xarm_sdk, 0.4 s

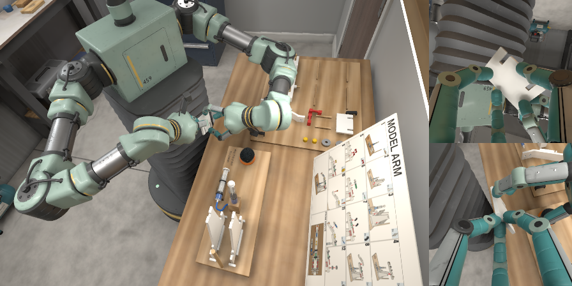R 354 -42 202, -27 68 -68, 89 -9 -44, 2, tips 0 -8 146, 11 6 147, -6 2 145. L 352 13 171, -85 -24 -48, 51 -62 -60, 40, tips 0 33 146, 18 -10 143, -23 -21 146. Base. Camera 807 -303 799, -49 33 -81, 69 71 -13
right.set_servo_cartesian([353.8, -42.4, 201.7, -147.0, -35.9, 63.2])
right.set_gripper_position(11)
right.move_thumb(0.0, -7.6, 145.9)
right.move_index(11.4, 6.1, 147.3)
right.move_middle(-5.7, 2.3, 145.4)
left.set_servo_cartesian([352.1, 12.7, 171.0, -128.6, 40.1, 78.5])
left.set_gripper_position(242)
left.move_thumb(0.0, 33.2, 146.1)
left.move_index(17.7, -10.2, 142.7)
left.move_middle(-23.1, -20.8, 145.9)
base.move(0.0, 0.0, 0.0)

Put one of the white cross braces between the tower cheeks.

right.set_servo_cartesian([353.8, -42.6, 201.9, -146.9, -35.9, 63.2])
right.set_gripper_position(0)
right.move_thumb(0.0, 4.2, 138.9)
right.move_index(-7.8, -4.1, 135.6)
right.move_middle(9.3, -5.5, 135.5)
left.set_servo_cartesian([352.3, 12.7, 170.8, -128.6, 40.1, 78.5])
left.set_gripper_position(417)
left.move_thumb(0.0, 43.2, 146.8)
left.move_index(36.5, -21.2, 146.4)
left.move_middle(-38.3, -23.1, 146.6)
